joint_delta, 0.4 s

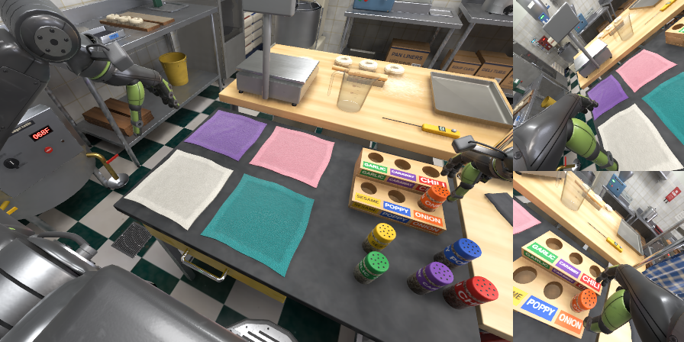R joints 79 50 -77 91 -123 66 -135, 601 -262 986, 0 0 -100, 100 -2 0, 69, tips 15 7 125, 24 91 125, 7 91 125, -10 41 66, -21 39 59. L joints -1 80 35 121 81 -91 25, 381 416 1127, 0 0 -100, -100 0 0, 96, tips 15 12 123, 21 -106 124, 4 -106 125, -13 -107 122, -28 -104 102. Torso joints 444. Base. Head 25 48. Camera 95 35 1411, 60 28 -75, 42 -91 0

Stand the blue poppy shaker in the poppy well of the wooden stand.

R494602512633511522527495t500500500i500495500m500495500l500500500 L500501499500500501500500 B500500500
